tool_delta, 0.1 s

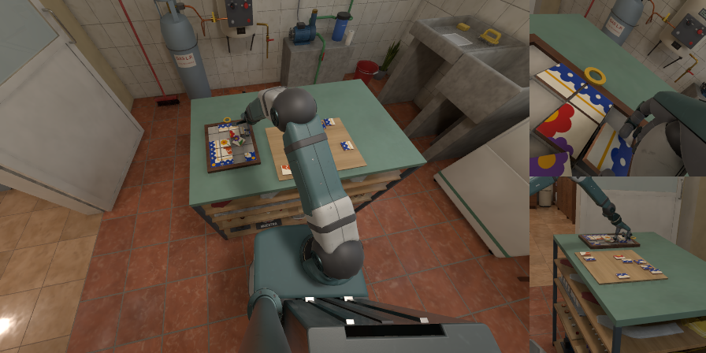R -105 693 684, -12 99 -3, -22 0 98, 28, tips 16 18 109, 16 77 111, 7 45 63. Base. Camera 723, 0 87 50, 100 0 0

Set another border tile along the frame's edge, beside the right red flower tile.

R500500500499501501485t501521493i503478491m500500501 B500500500
